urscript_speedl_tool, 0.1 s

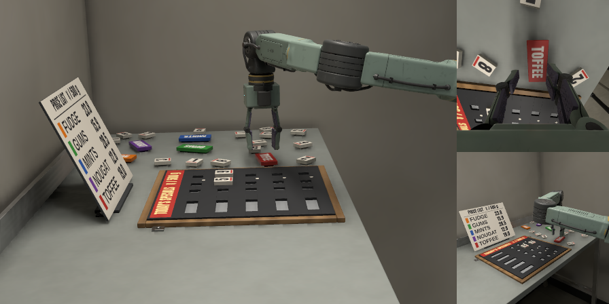R 71 426 1872, 0 100 -1, 99 1 12, 52. Base. Camera 485, -1 23 97, 100 4 0

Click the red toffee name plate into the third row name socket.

speedl(in_tool([0.034, 0.024, 0.024, 0.00, 0.00, 0.00]), a=5)
rq_move(145)
set_base([0.000, 0.000, 0.00])
